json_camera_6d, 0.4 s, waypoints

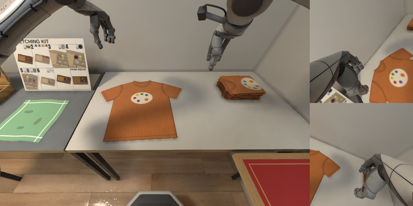R 212 -156 449, 0 69 72, 34 -68 65, 53, tips 13 18 134, 25 86 136, 6 88 135, -11 87 131. L -206 -255 500, 0 70 72, -34 68 -66, 53, tips 13 -18 134, 25 -86 136, 6 -88 135, -11 -87 131. Base. Head 0 46. Camera 500, 0 -69 -72
{"right": {"position": [0.212, -0.156, 0.449], "rotation": [-0.941, -0.243, 0.233, 0.337, -0.682, 0.649], "gripper": 0.053, "thumb": [0.013, 0.018, 0.134], "index": [0.025, 0.086, 0.136], "middle": [0.006, 0.088, 0.135], "ring": [-0.011, 0.087, 0.131]}, "left": {"position": [-0.206, -0.255, 0.500], "rotation": [0.941, 0.244, -0.232, -0.337, 0.675, -0.656], "gripper": 0.053, "thumb": [0.013, -0.018, 0.134], "index": [0.025, -0.086, 0.136], "middle": [0.006, -0.088, 0.135], "ring": [-0.011, -0.087, 0.131]}, "base": [0.000, 0.000, 0.000], "head": [0.001, 0.805]}

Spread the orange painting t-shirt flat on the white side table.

{"right": {"position": [0.162, -0.099, 0.450], "rotation": [-0.845, -0.383, 0.373, 0.535, -0.608, 0.587], "gripper": 0.041, "thumb": [0.013, 0.018, 0.134], "index": [0.025, 0.083, 0.136], "middle": [0.006, 0.084, 0.135], "ring": [-0.011, 0.085, 0.131]}, "left": {"position": [-0.146, -0.250, 0.564], "rotation": [0.844, 0.387, -0.372, -0.536, 0.612, -0.581], "gripper": 0.040, "thumb": [0.013, -0.018, 0.134], "index": [0.025, -0.084, 0.135], "middle": [0.006, -0.083, 0.135], "ring": [-0.011, -0.084, 0.131]}, "base": [-0.001, 0.000, -0.001], "head": [0.001, 0.805]}
